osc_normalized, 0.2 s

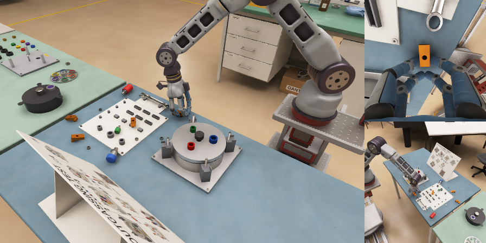R 608 -430 25, -6 28 -96, -97 -22 0, 19, tips 18 -18 147, 18 17 146, -18 6 147, -18 -8 147. Base. Camera 1280 47 665, -62 -45 -64, -60 80 2

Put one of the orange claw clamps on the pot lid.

[0.000, 0.000, 0.000, 0.000, 0.000, 0.000, 0.95, 0.000, 0.058, -0.021, 0.000, -0.076, -0.029, 0.000, -0.076, -0.040, 0.000, 0.054, -0.037, 0.000, 0.000, 0.000]
